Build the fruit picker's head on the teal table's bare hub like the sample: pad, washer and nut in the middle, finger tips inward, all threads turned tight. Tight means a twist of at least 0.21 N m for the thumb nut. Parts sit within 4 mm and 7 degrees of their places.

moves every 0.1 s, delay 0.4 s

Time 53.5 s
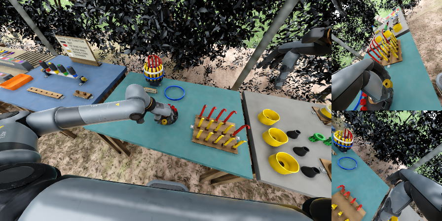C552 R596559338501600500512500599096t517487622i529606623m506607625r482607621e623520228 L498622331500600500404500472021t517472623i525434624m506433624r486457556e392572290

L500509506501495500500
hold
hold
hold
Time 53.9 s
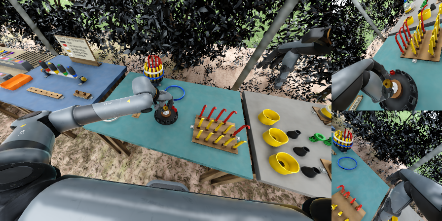C552 R596559338501600500512500599096t517487622i529606623m506607625r482607621e622520227 L500620349500600499424500434021t517472623i525434624m506433624r486457556e400579294

hold
L500501500
L500501500
L501502500
L502504500
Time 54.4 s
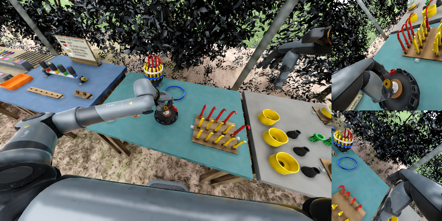C552 R596559338501600500512500599096t517487622i529606623m506607625r482607621e622520228 L500623350500600500427500431021t517472623i525434624m506433624r486457556e401581294

L502504499
L501503499
L501503500
L500504500
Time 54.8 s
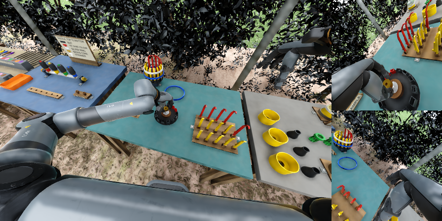C552 R596559338501600500512500599096t517487622i529606623m506607625r482607621e623520228 L500623350500600500427500431021t517472623i525434624m506433624r486457556e401581294

L500504500
L500505500
L500505500
L500505499
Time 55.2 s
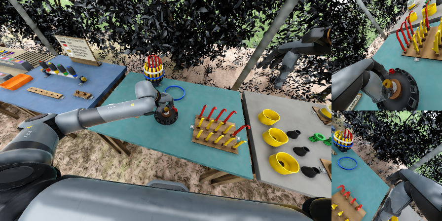C552 R596559338501600500512500599096t517487622i529606623m506607625r482607621e622520228 L501625350500600500427500431021t517472623i525434624m506433624r486457556e401582294

L500505499
L500499500
hold
hold
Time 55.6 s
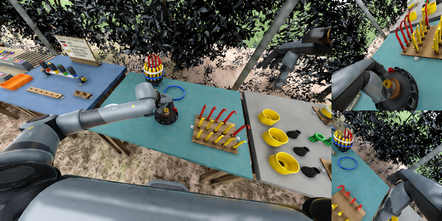C552 R596559338501600500512500599096t517487622i529606623m506607625r482607621e622520228 L501628350500600500427500431021t517472623i525434624m506433624r486457556e402583294

hold
hold
hold
Lt500491498i500504499m500505498
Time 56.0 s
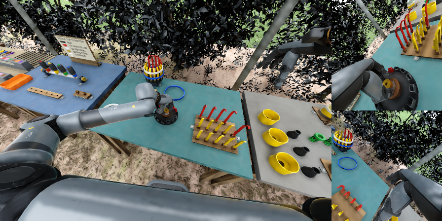C552 R596559338501600500512500599096t517487622i529606623m506607625r482607621e623520228 L501628351500600500427500431021t517472623i525434624m506433624r486457556e402583294

L500500499t500497499i500501499m500502499
Lt500501500i500499500m500499500
Lt500501500i500499500m500499500
Lt500502500i500498500m500498500
Lt500502500i500498500m500498500
Lt500503500i500497500m500497500
Li500498500m500497500
Li500499500m500498500
Lt500502500i500499500r500502504
L498499501r500501505
L488500503t500502500r500501505
L480500504r500501506
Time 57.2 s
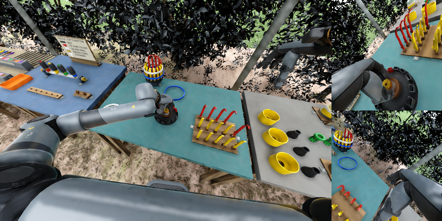C552 R596559338501600500512500599096t517487622i529606623m506607625r482607621e622520228 L501628350500600500427500431030t517476623i526429624m506428624r486457556e402583294

L496501491
L517501476r500501504
L527501483i499508499
L524501501i499505500
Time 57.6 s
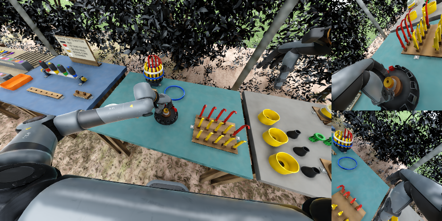C552 R596559338501600500512500599096t517487622i529606623m506607625r482607621e622520228 L497628351500600500427500431034t517478623i526425625m506428624r487458561e400582293

L502499522500500501500i500501500m500505499
L479500531i500499500m500501500
L471500516i500499500
L476500495t498496500
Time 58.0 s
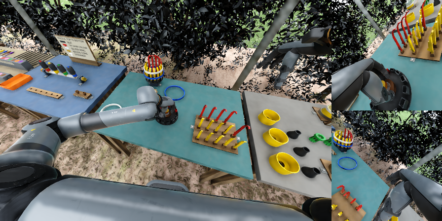C552 R596559338501600500512500599096t517487622i529606623m506607625r482607621e623520228 L504628347500600500428500431034t517478623i526428624m506426625r487459566e402585293

L499500475r500500501
L522499468
L532500480i499508499
L526501500i499507499
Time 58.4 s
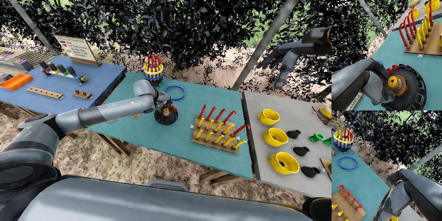C552 R596559338501600500512500599096t517487622i529606623m506607625r482607621e623520227 L497628354499600500428500431034t517479623i526428624m506428624r487459566e402582294

L501500522i500501500m500504499
L478500531m500501500e492486503
L470500516
L476499496
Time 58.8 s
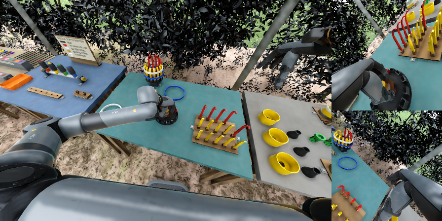C552 R596559338501600500512500599096t517487622i529606623m506607625r482607621e622520228 L504628347499600500428500431034t517478624i526428624m506426625r487459567e402585293

L500500475
L522499468
L531500479i499507499
L525501500i499506499
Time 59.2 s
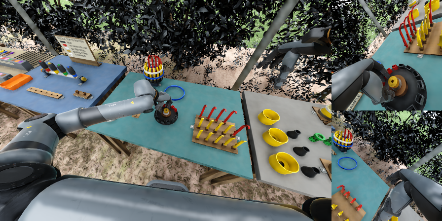C552 R596559338501600500512500599096t517487622i529606623m506607625r482607621e623520227 L497628354499600500428500431034t517479624i526428624m506428625r487459567e402582294

L502500522i500501500m500504499
L479501531m500501500
L470500517
L476499496
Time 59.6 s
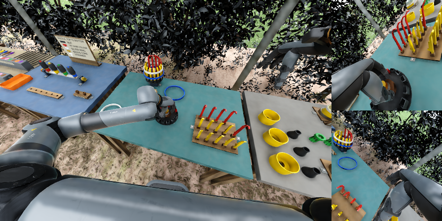C552 R596559338501600500512500599096t517487622i529606623m506607625r482607621e622520228 L504628347499600500428500431034t517478624i526428624m506426625r487459567e402585293

L500500475
L522499468
L531500480i499507499
L525501501i499506500
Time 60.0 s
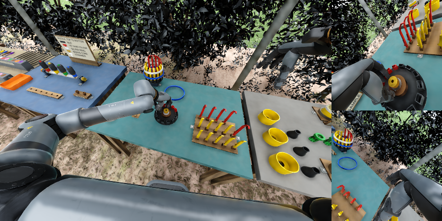C552 R596559338501600500512500599096t517487622i529606623m506607625r482607621e622520228 L498628355499600500428500431035t517479624i526428625m506428625r487459567e401582294

L501500522i500501500m500504499
L478500530m500501500e491486502
L470500517
L476499496
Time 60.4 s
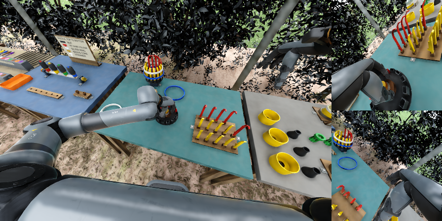C552 R596559338501600500512500599096t517487622i529606623m506607625r482607621e622520228 L504628347499600500428500431034t517478624i526428625m506427625r487459567e402585293

L499500475
L522499468
L531501480i499508499
L525501500i499506499m500505498
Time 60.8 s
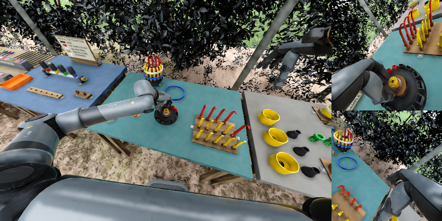C552 R596559338501600500512500599096t517487622i529606623m506607625r482607621e623520227 L497628354499600500428500431034t517479624i526428625m506428625r487459567e402582294

L501499522i500501500m500504499
L478500531m500501500
L470500517
L476500496m500499500
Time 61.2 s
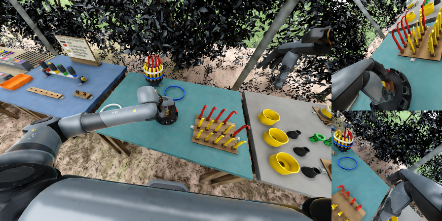C552 R596559338501600500512500599096t517487622i529606623m506607625r482607621e622520228 L504628347499600500428500431034t517478624i526428625m506427625r487459567e402585293

L500500475
L522499468
L531500480i499508499
L524501501m500506499
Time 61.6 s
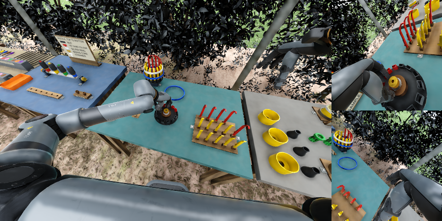C552 R596559338501600500512500599096t517487622i529606623m506607625r482607621e623520227 L497628354499600500428500431034t517479624i526428625m506428625r487459567e402582294

L501499523i500501500
L479500531e492486503
L471500516
L476500496
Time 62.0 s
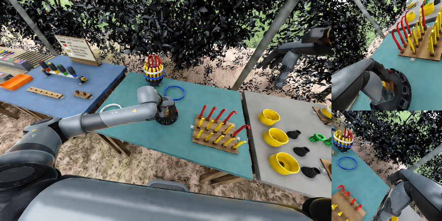C552 R596559338501600500512500599096t517487622i529606623m506607625r482607621e622520228 L504628347499600500428500431034t517478624i526428625m506426625r487459567e402585293

L499500475
L522499468m500499500
L531500480
L525501500i499506499m500505499
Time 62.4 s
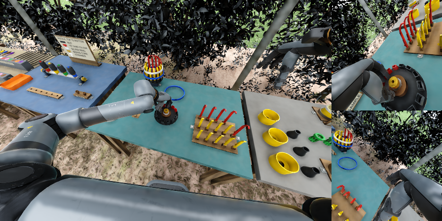C552 R596559338501600500512500599096t517487622i529606623m506607625r482607621e623520227 L497628354499600500428500431034t517479624i526428625m506428625r487459567e402582294

L501500522i500501500m500504499
L478500531
L470500517
L476499496
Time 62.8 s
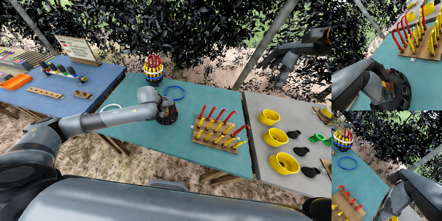C552 R596559338501600500512500599096t517487622i529606623m506607625r482607621e622520228 L504628347499600500428500431035t517478624i526428625m506426625r487459567e402585293

L500500475
L522499468
L531500480
L525501500i499506499
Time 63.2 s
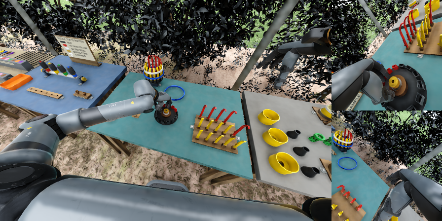C552 R596559338501600500512500599096t517487622i529606623m506607625r482607621e623520227 L497628354499600500428500431034t517479624i526428625m506428624r487459567e402582294

L501500522i500501499m500504499
L479500531m500501500
L471500517i500499500
L476500496m500499500e480490488
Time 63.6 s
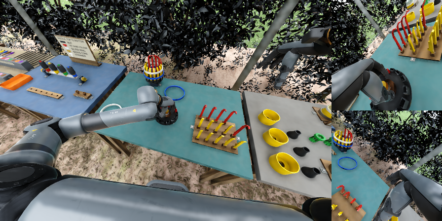C552 R596559338501600500512500599096t517487622i529606623m506607625r482607621e622520228 L504628347499600500428500431034t517478624i526428625m506427625r487459567e402585293

L499500475
L522499468
L531500480i499508499
L525501500m500506499
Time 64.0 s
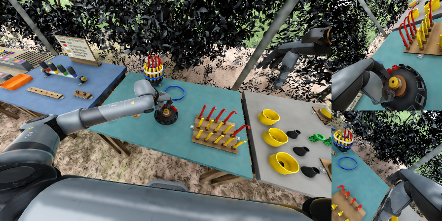C552 R596559338501600500512500599096t517487622i529606623m506607625r482607621e623520227 L497628354499600500428500431034t517479624i526428624m506429624r487459567e402583294

L502499522i500501500
L480500530
L481501513
L494501490
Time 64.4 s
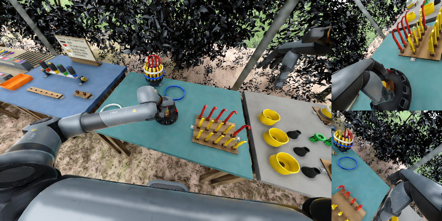C552 R596559338501600500512500599096t517487622i529606623m506607625r482607621e622520228 L504628347499600500428500431034t517478624i526428624m506426625r487459567e402585293

L503501483
hold
hold
hold
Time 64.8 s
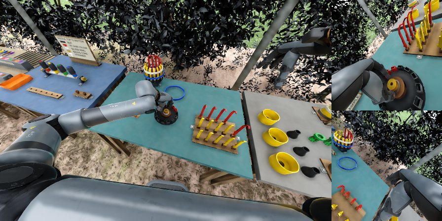C552 R596559338501600500512500599096t517487622i529606623m506607625r482607621e623520227 L500628353499600500428500431034t517479624i526428624m506428624r487459567e403583294

L488500505
L481500505
L497500490
L518500476
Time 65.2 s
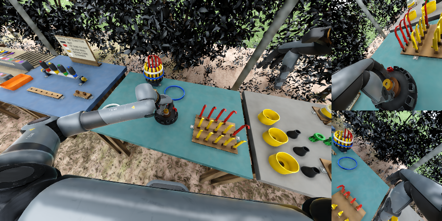C552 R596559338501600500512500599096t517487622i529606623m506607625r482607621e622520228 L500628350499600500428500431033t517478624i526428625m506428624r487459567e402584293

L527501485i499509499
L523501503
L500499523i500501500
L478500530i500499500e491486502
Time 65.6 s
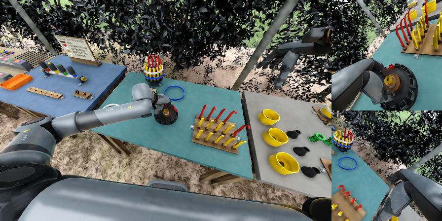C552 R596559338501600500512500599096t517487622i529606623m506607625r482607621e623520227 L498628349499600501428500431038t517478624i526422625m506425625r487459567e399583291

L470500515
L477499495i500499500
L501500474
L523499469
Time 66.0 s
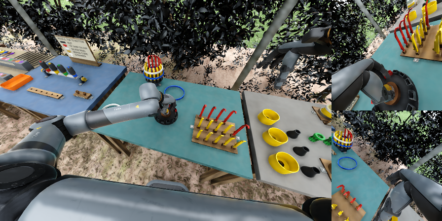C552 R596559338501600500512500599096t517487622i529606623m506607625r482607621e622520228 L502628352499600500427499431035t519481624i526429624m506428624r487459567e405586295

L531500481i499508499
L525501500i499507499
L499499523i500502500
L477500530i500499500
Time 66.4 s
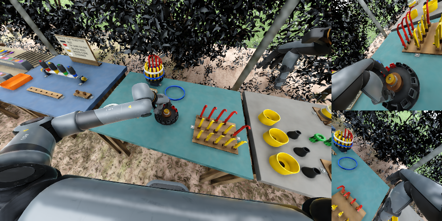C552 R596559338501600500512500599096t517487622i529606623m506607625r482607621e623520227 L498628349500600501428500431038t517478624i527420625m506427624r487459567e400582291

L470500515
L477500495
L502500474
L524499468
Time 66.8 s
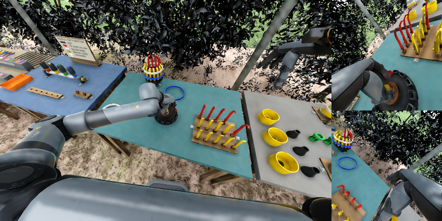C552 R596559338501600500512500599096t517487622i529606623m506607625r482607621e622520228 L502628352499600500427499431035t520481624i526429624m506428624r487459567e405585295

L533500480i499508500
L524500502i499507500
L499499523i500502500e505493510
L479501529
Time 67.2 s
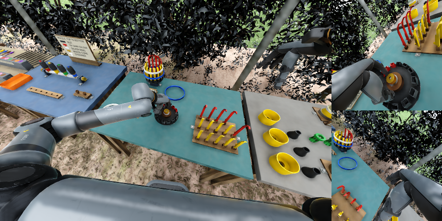C552 R596559338501600500512500599096t517487622i529606623m506607625r482607621e623520227 L498628349500600501428500431038t517478624i527420625m506427625r487459567e400583291

L482500511i500499500
L495499490
L503500483
hold
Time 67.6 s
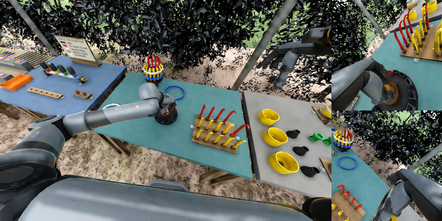C552 R596559338501600500512500599096t517487622i529606623m506607625r482607621e622520228 L502628352499600500427499431035t519481624i526429625m506428624r487459567e404585295

hold
hold
hold
hold
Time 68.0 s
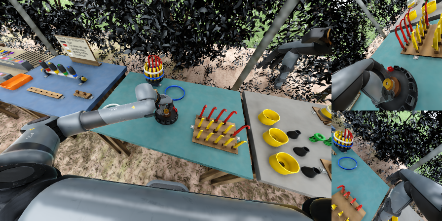C552 R596559338501600500512500599096t517487622i529606623m506607625r482607621e623520228 L500628350499600500428500431033t517478624i526428625m506428624r487459567e402584293

Lt500495500i500505500m500504500
hold
Lt500495500i499505500m500504500
Lt500496500i500500499m500499500
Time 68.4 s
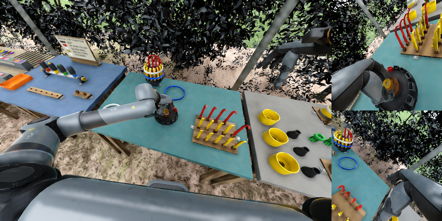C552 R596559338501600500512500599096t517487622i529606623m506607625r482607621e623520227 L500628350499600500428500431033t517478624i526428625m506428624r487459567e402584293

Lt500496500i500499500
Lt500496500
Lt500495498i500505499m500504499
Lt502484495i499512497m500510497r500500497
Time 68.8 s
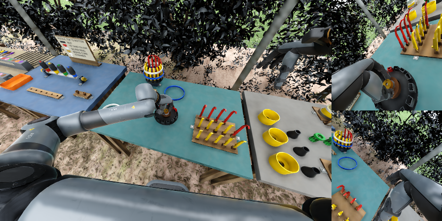C552 R596559338501600500512500599096t517487622i529606623m506607625r482607621e622520228 L500628350499600500428500431025t517473624i525431625m506431625r487459567e402584293

Lt503474490i499517495m500516495
Lt504472488i499518495m500516494r500500497
L500500499500503500500t504471488r500500497
L500500499500510500500r500500497
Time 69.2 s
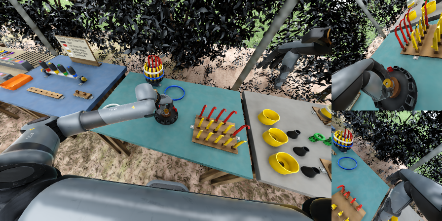C552 R596559338501600500512500599096t517487622i529606623m506607625r482607621e623520228 L500628350499600500428500431023t517470623i526430625m506430625r487459567e402584293

L500500500500516500500r500500497
L500500499500518500500r500500497
L500500499500518500500
L501500498500518500500r500499497
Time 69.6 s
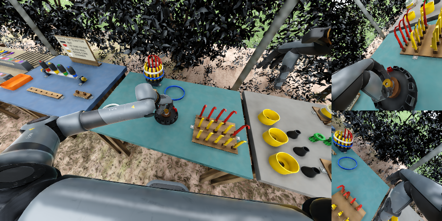C552 R596559338501600500512500599096t517487622i529606623m506607625r482607621e622520228 L500628350499600500425500434020t516469623i525432625m506432624r487459563e402584293

L501500498499518500500
L501501498499518500500
L501501497499516500500t499473489r500499499
L501501497500511500500
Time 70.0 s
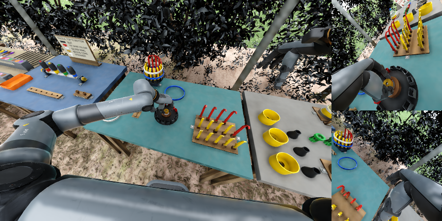C552 R596559338501600500512500599096t517487622i529606623m506607625r482607621e623520227 L500628350499600501411500455019t519468623i525432625m506433624r487459559e401579295

L501501496500508500500
L501501496499507500500
L501501496499507500500
L500499499500499500500
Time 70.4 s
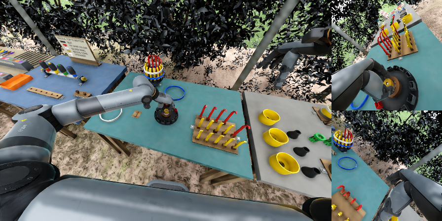C552 R596559338501600500512500599096t517487622i529606623m506607625r482607621e623520227 L500628351500600501403500475019t520468623i525432625m506433624r487458557e402575298

Lt497473488i499518494
hold
hold
hold
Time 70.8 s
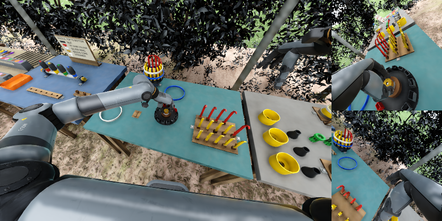C552 R596559338501600500512500599096t517487622i529606623m506607625r482607621e623520227 L500628351500600501401500484019t520469623i525432625m506434624r486458557e402575298

Lt498482494i499512497m500508497
L500498499t500496499i500503499m500502499
Lt500501500i500499500m500499500
L500496499t500501500i500499500m500499500
L500489499t500502500i500499500m500498500
L502483498t500502500i500498500m500498500
L509482493t499506500i500496500m500496500r500501502
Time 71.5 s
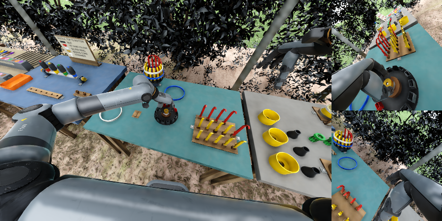C552 R596559338501600500512500599096t517487622i529606623m506607625r482607621e623520228 L500628351500600501402500480020t519469623i525432625m506433624r486458557e402575298

L519485486t498506500i500498500m500497500r500501505
L533489476r500502506
L542492469t499503500i500501500r500501506
L535494474r500501505
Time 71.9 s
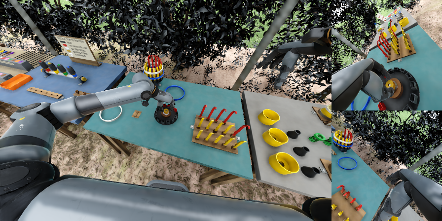C552 R596559338501600500512500599096t517487622i529606623m506607625r482607621e623520228 L500624351500600501402500481025t519472623i526429625m506431624r486458557e401573299

L521497483
L509498493
Lr500500501
hold
